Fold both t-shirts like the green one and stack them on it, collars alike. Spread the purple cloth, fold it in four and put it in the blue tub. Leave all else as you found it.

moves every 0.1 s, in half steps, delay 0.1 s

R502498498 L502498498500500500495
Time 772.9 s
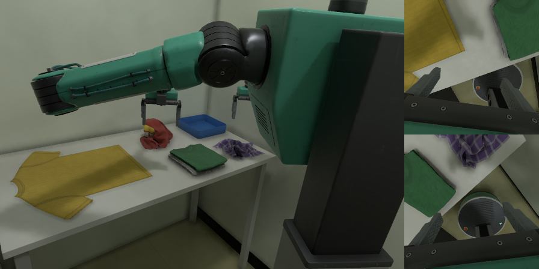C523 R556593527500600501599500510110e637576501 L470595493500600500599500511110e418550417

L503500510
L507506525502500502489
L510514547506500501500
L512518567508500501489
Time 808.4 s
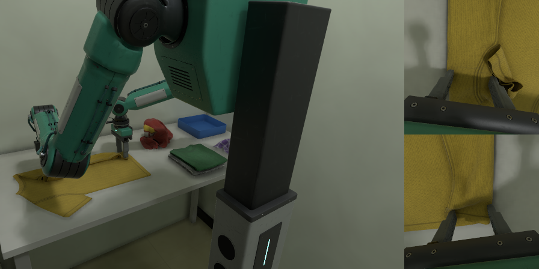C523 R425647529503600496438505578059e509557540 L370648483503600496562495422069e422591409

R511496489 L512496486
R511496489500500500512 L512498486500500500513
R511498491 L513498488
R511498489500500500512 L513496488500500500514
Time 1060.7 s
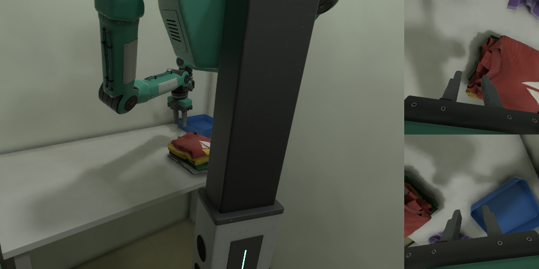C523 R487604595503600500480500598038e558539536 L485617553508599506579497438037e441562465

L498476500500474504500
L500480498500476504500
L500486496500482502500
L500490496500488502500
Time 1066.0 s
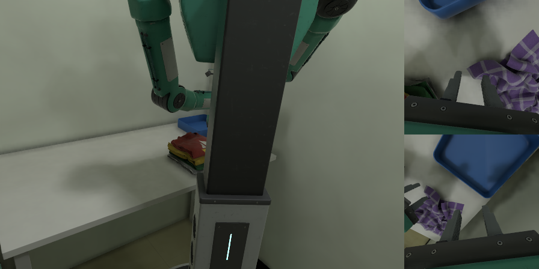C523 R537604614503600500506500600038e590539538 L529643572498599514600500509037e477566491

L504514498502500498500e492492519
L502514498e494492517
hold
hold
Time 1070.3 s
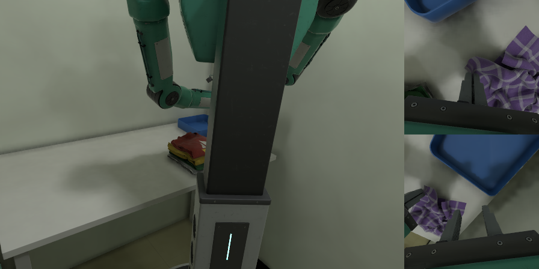C523 R541613609506600500510500600038e592544534 L529640573500599517600500500002e468565494

R521542475500500496500 L476464499502512502500e463498507
R523544475 L474468499502512502500
R523544475500500498500 L474468501502512500500
R525544473500500498500 L474470499502512498500
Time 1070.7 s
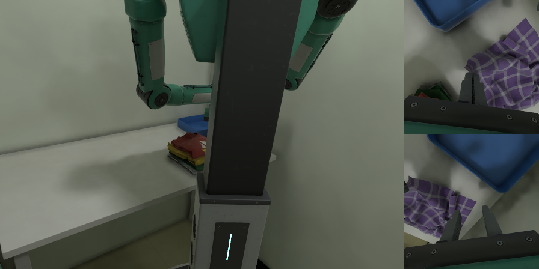C523 R545623604508600499510500600038e595547530 L524632573501598519600501491002e460565495

R527542474500500498500 L476474499502510500500
R525542475500500498500 L476480499502510500500
R526536479 L478484501502510500500
R522530483 L482488500
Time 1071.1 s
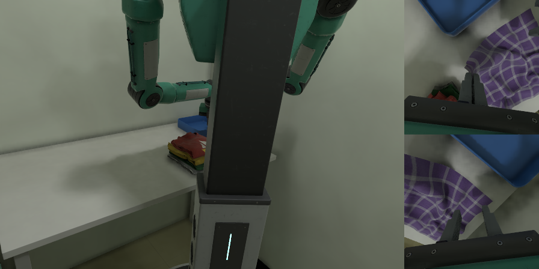C523 R550632600510600499510500600038e597550527 L519628573503598520599500484002e455565494

R517520488 L486492500502504500500
R507510491
L498498498500502500500
hold
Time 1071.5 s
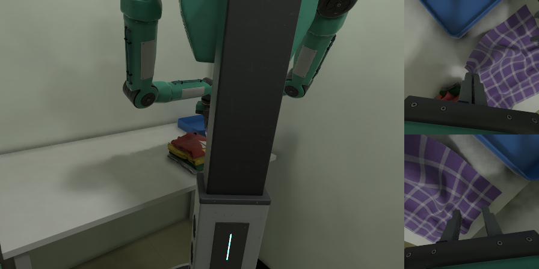C523 R554637598510600499510500600038e599552525 L516626573504598521598500480002e451565494

hold
hold
R496496500 L494496497
R492496503500502502500 L487494494500502500500
R489494505503504506500 L479492493500504500500
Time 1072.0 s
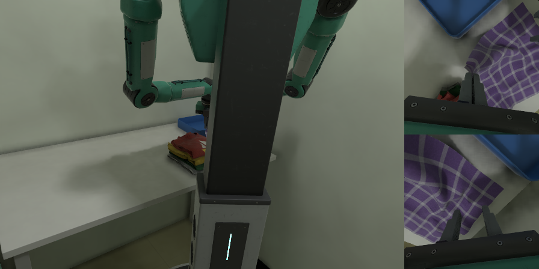C523 R553637598510600499510500600038e598552525 L516626573504598520598500480002e451565494

R485494508503504506500 L475490493500504500500
R485494508501504508500 L473488493500504500500
R483492510501504508500 L471490492500504500500
R483492512501504508500 L471488492500506500500
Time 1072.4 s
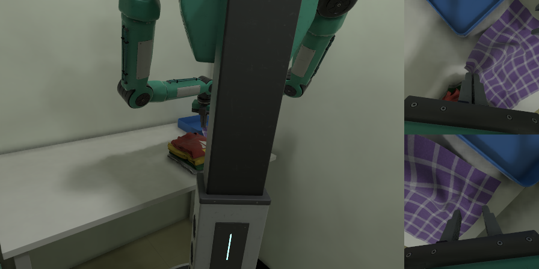C523 R550636600504600499513500599038e597551526 L510624572505598520597500477002e445565492

R481492510501504508500 L470488490500506500500
R483494510503504508500 L473488491500506500500
R485494508503504508500 L475490491
R489494505501502506500 L479492493500504500500
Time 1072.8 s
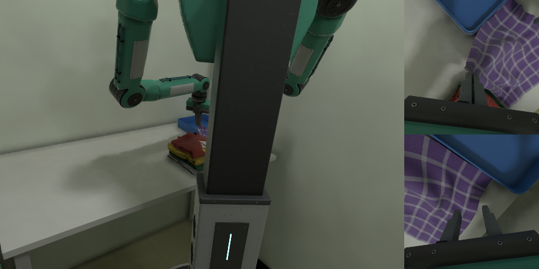C523 R546635603499600501516500599038e595551527 L504622571506598520596500473002e439565490

R493494505500502504500 L485494496
R496496502 L492496499
L498496498
hold
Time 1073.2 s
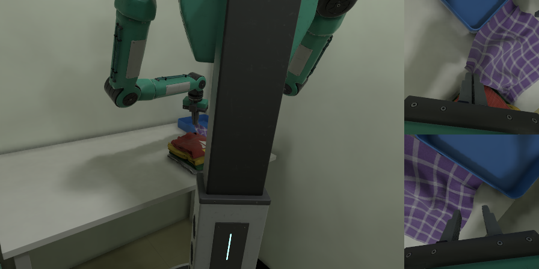C523 R545635604496600501517500598038e594550527 L501621570506598520596500471002e437564489

hold
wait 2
R500498498
R498498498500502502500
R498498498500506504500
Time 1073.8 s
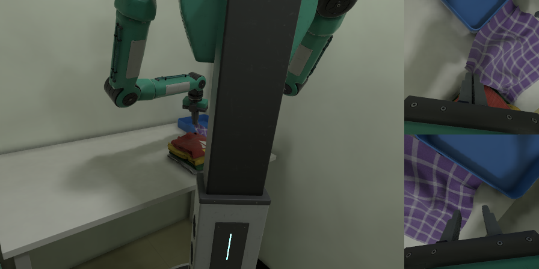C523 R545635604496600501518500598038e594551527 L501621570506598520596500471002e437564489

R498500496502512504500
R496502497503518506500
R494506497501522506500
R494510497501524506500
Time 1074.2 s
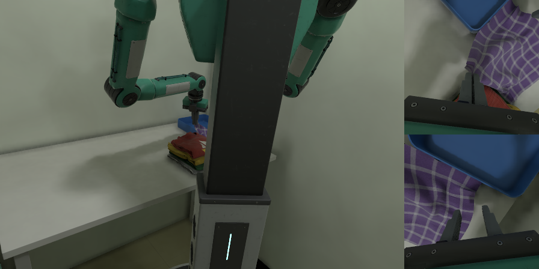C523 R544635604492600503530500595038e594552525 L501621570506598520596500471002e437564489

R492516497503524506500
R490518499503524506500
R490518499502522504500
R492524499502520504500
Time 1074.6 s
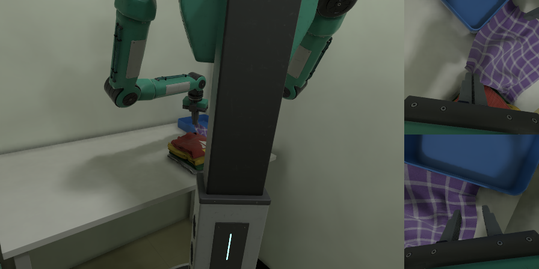C523 R542639604489599505544500590038e593553524 L501621570506598520596500471002e437564489

R494526499502518502500
R496522499500514502500
R496514499500508502500
hold
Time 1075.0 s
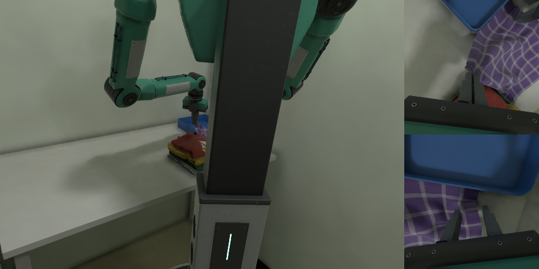C523 R541645604488599507555501583038e588554523 L501621570506598520596500471002e437564489

hold
hold
hold
R498498498
R496500499
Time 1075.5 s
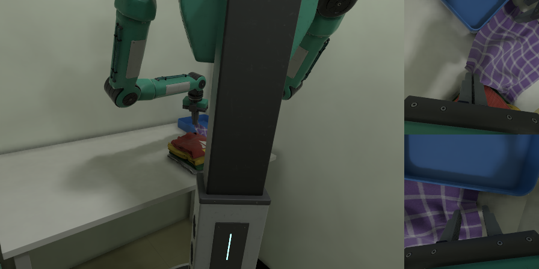C523 R540645604488599508555500583038e588554524 L501621570506598520596500471002e437564489

R492502499
R492502501
R494502501
R498502498
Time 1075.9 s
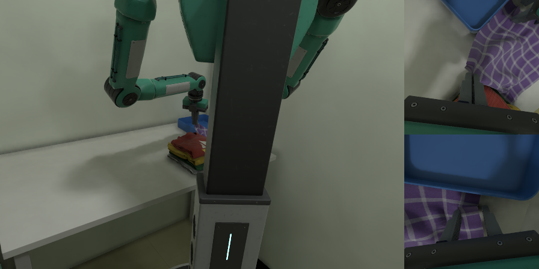C523 R539646605488599508555500584038e585553524 L501621570506598520596500471002e437564489

R500504498
R500502498
R500502498
hold
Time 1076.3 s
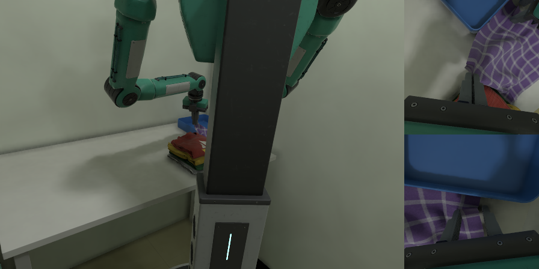C523 R539647605488599508555500583038e584553525 L501621570506598520596500471002e437564489

R500502498
R500502498
R500504498
R500504498
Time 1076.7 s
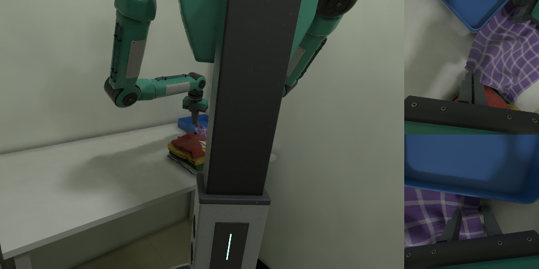C523 R539648605488599508555500584038e583552525 L501621570506598520596500471002e437564489

R500502496500500500495
R497502494
R497502494502500500495
R499502492
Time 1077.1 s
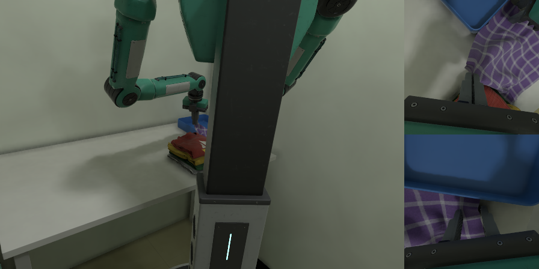C523 R538649605488599508555500584028e582552525 L501621570506598520596500471002e437564489

R499504492500500500495
R499504492
R499504492500500500495
R499504492
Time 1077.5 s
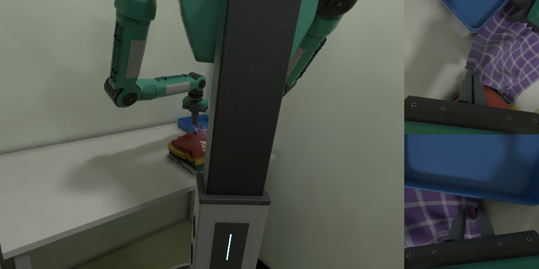C523 R537649604487599508555500584018e582553525 L501621570506598520596500471002e437564489

R499504492500500498496
R499502490
R499502490500500500494
R497504488500502500493
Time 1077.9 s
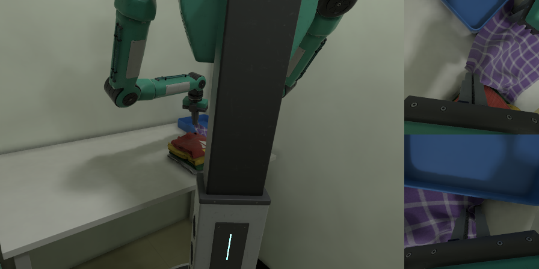C523 R537649603488599508555500584004e583553524 L501621570506598520596500471002e437564489

R497504488
R499504490500500500495
hold
hold
